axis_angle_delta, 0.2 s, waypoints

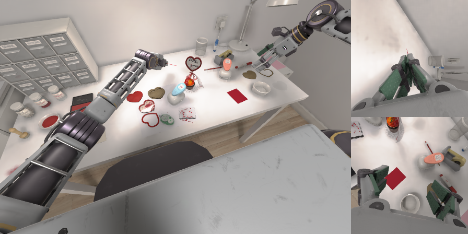R 503 -597 194, 37 30 -88, 63 -78 0, 100. L 804 -191 88, 63 -52 -58, 45 -37 82, 1. Camera 93 -27 574, 52 -18 -83, -32 -95 0

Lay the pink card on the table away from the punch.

right position: 0.0 0.0 0.0
left position: 0.4 -0.6 -2.3; rotation: -0.21 -0.78 0.58 0.3; gripper: 0.0
